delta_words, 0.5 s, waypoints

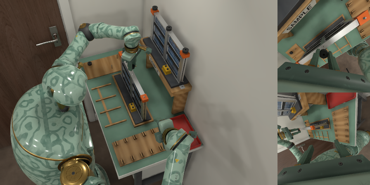R 89 933 542, -25 71 66, 26 70 -66, 69. L -28 1000 951, 0 100 1, -49 0 -87, 27. Base. Camera 1259, 1 79 61, 100 -1 0

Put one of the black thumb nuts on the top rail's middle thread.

R right 0 L right 1 down 23 close 27 B500500500
